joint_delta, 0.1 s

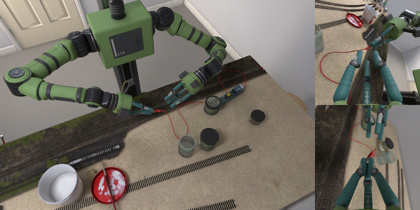R joints 109 56 -111 121 -67 22 -94, 472 -32 120, 30 81 -50, 41 36 84, 7. L joints 49 49 -37 110 -69 58 22, 479 59 140, 15 -92 -35, -43 -38 82, 30. Torso joints 669. Camera 941 -166 875, -53 19 -83, 39 92 -4

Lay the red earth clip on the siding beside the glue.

R501499500500499501501493 L501485493487495495499500
